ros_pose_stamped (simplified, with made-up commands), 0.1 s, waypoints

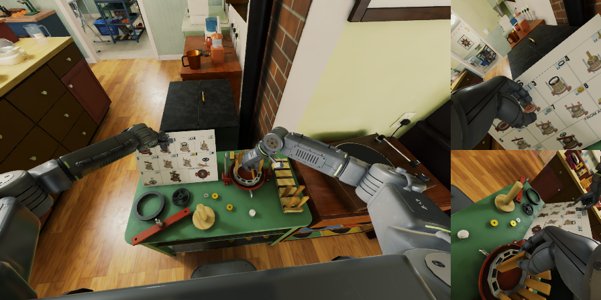R 485 -157 191, 10 -21 -97, 5 98 -20, 5, tips 12 29 104, 20 46 106, 5 47 105, -8 34 48, -18 34 44. L 612 208 227, 1 -5 -100, -100 -6 -1, 20, tips 12 -23 105, 20 -55 106, 5 -56 105, -8 -33 56, -18 -33 50. Base. Head -6 52. Camera 130 -8 787, 62 -6 -79, -10 -99 0
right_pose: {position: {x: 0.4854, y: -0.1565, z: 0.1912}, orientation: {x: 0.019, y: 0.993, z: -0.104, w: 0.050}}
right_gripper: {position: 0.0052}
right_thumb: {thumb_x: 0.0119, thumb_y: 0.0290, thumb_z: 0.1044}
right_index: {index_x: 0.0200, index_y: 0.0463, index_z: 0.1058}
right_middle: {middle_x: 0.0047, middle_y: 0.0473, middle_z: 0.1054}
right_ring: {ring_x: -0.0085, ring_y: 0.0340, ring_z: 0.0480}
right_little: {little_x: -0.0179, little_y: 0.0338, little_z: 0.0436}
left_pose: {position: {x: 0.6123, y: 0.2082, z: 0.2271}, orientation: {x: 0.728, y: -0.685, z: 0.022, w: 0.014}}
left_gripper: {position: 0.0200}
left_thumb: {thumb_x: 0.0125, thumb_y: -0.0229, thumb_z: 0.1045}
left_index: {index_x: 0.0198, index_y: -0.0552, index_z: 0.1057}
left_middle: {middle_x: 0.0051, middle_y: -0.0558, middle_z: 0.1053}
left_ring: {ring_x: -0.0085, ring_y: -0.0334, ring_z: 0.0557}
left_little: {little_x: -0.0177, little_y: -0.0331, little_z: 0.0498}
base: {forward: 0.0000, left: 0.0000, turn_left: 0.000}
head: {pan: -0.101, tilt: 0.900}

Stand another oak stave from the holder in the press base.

right_pose: {position: {x: 0.4893, y: -0.1246, z: 0.1930}, orientation: {x: -0.119, y: 0.983, z: -0.114, w: 0.074}}
right_gripper: {position: 0.0000}
right_thumb: {thumb_x: 0.0142, thumb_y: 0.0409, thumb_z: 0.1005}
right_index: {index_x: 0.0184, index_y: 0.0390, index_z: 0.1030}
right_middle: {middle_x: 0.0045, middle_y: 0.0413, middle_z: 0.1026}
right_ring: {ring_x: -0.0087, ring_y: 0.0342, ring_z: 0.0479}
right_little: {little_x: -0.0174, little_y: 0.0338, little_z: 0.0434}
left_pose: {position: {x: 0.6121, y: 0.2078, z: 0.2272}, orientation: {x: 0.728, y: -0.685, z: 0.021, w: 0.021}}
left_gripper: {position: 0.0203}
left_thumb: {thumb_x: 0.0126, thumb_y: -0.0220, thumb_z: 0.1045}
left_index: {index_x: 0.0195, index_y: -0.0545, index_z: 0.1057}
left_middle: {middle_x: 0.0051, middle_y: -0.0557, middle_z: 0.1054}
left_little: {little_x: -0.0174, little_y: -0.0331, little_z: 0.0500}
base: {forward: 0.0000, left: -0.0003, turn_left: 0.000}
head: {pan: -0.095, tilt: 0.900}
